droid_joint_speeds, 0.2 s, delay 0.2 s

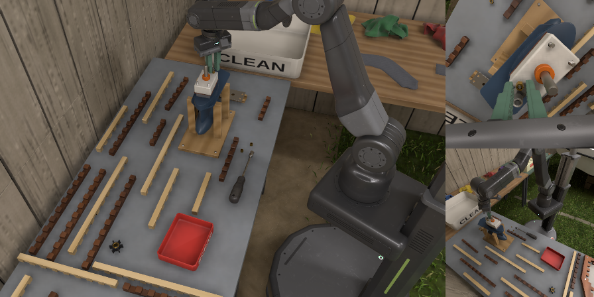R joints -9 40 66 0 74 -150, 634 22 269, -1 0 -100, 36 93 0, 16. Torso joints 439. Base. Camera -104 866 1115, 43 -52 -74, -77 -64 0

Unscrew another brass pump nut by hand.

[-0.01, 0.00, 0.00, 0.00, 0.01, 2.12, 0.85, 0.000, 0.000, 0.000, 0.00]
